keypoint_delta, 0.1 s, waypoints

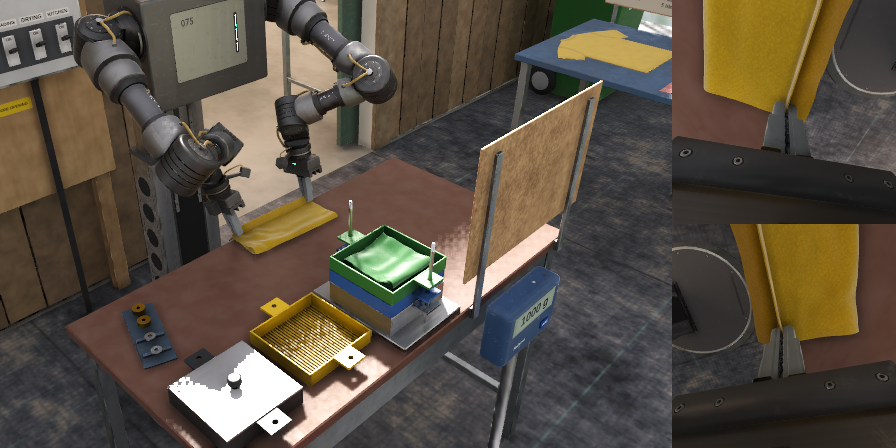R -250 1026 1520, 31 95 -2, 69 -24 -68, 2. L -72 1026 1692, 17 97 -16, -70 23 68, 2. Base. Camera 1049, 0 55 83, 100 -1 0

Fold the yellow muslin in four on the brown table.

R495501503504499498497501504 L498501504503499496497500502 B500500500
